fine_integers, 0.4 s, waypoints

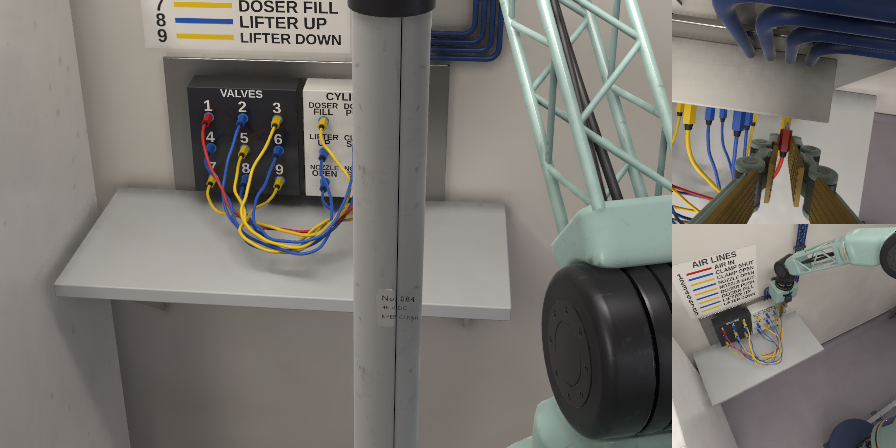R 895 256 191, 8 0 -100, -1 -100 0, 13. Camera -681 174 856, 87 10 -48, 11 -99 -1
89526,25567,19097,-31373,202,-1259,1311

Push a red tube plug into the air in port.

90953,25505,19117,-31377,204,-1235,0
